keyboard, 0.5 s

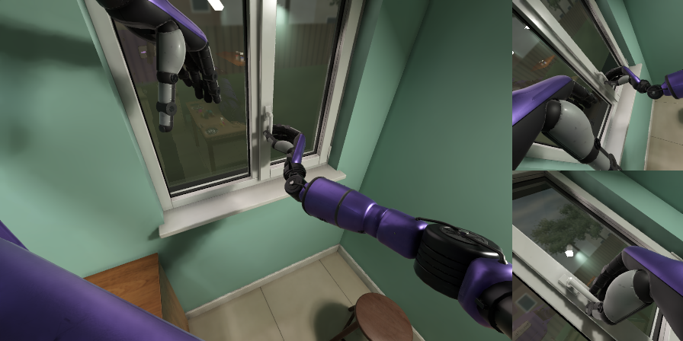R 74 447 927, -66 -12 74, 75 -19 64, 19, tips 26 55 219, 37 100 220, 7 100 219, -22 101 213, -48 103 191. L -159 185 526, 0 100 0, -36 0 -93, 168, tips 26 19 216, 37 -182 218, 7 -183 219, -22 -184 213, -49 -181 180. Camera 1836, 0 59 81, 100 0 0

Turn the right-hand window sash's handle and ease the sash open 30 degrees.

R> d39 r27 w17 i15 l33 x14 thumb 0 4 -1 index 0 -3 -1 middle 0 -2 -1 ring 0 -9 0 little 0 -6 0
